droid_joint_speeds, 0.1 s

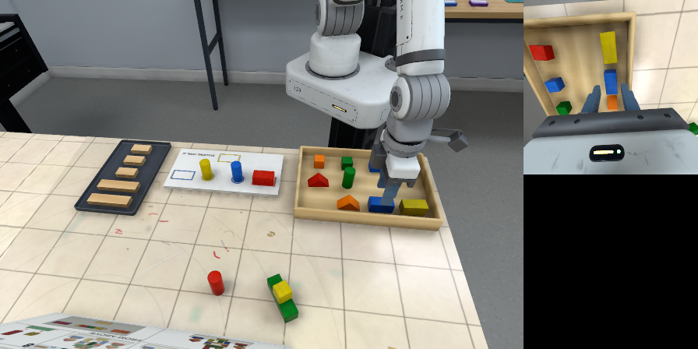R joints -50 33 113 -1 34 101, 372 373 63, 0 -1 -100, 77 63 0, 37. Torso joints 437. Base. Camera 847 526 566, -47 -53 -71, -72 70 -4

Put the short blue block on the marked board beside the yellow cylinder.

[0.00, 0.17, 0.00, 0.00, -0.16, 0.01, 0.66, -0.001, 0.000, 0.000, 0.00]
